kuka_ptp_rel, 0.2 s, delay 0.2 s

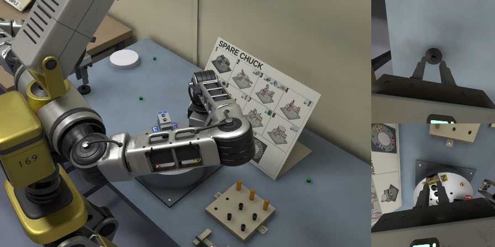R joints 106 39 -109 111 -81 77 -53, 405 -141 142, 0 0 -100, -85 -52 0, 19. L joints 100 104 -115 119 -100 78 -154, 272 455 58, 0 0 -100, 16 -99 0, 34. Torso joints 414. Base. Camera -145 -853 1032, 41 61 -68, 82 -57 -1

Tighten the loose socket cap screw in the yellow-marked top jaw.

R: PTP_REL {A1 -0.91, A2 -0.27, A3 1.19, A4 -0.46, A5 -0.27, A6 0.73, A7 -24.96}
L: PTP_REL {A1 0.02, A2 0.01, A3 0.06, A4 0.00, A5 0.05, A6 0.08, A7 -0.03}
